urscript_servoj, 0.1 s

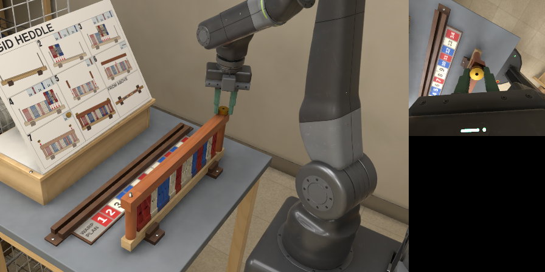R joints 19 23 102 0 54 -139, 405 -190 172, 0 0 -100, -87 -49 0, 27. Torso joints 503. Base. Camera -11 744 801, 36 -73 -58, -86 -50 9
servoj([0.3353, 0.4074, 1.7887, -0.0027, 0.9423, -2.4198])
rq_move(193)
set_torso([0.503])
set_base([0.000, 0.000, 0.0000])

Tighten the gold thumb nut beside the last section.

servoj([0.3349, 0.4074, 1.7875, -0.0033, 0.9455, -1.9655])
rq_move(255)
set_base([0.000, 0.000, -0.0004])
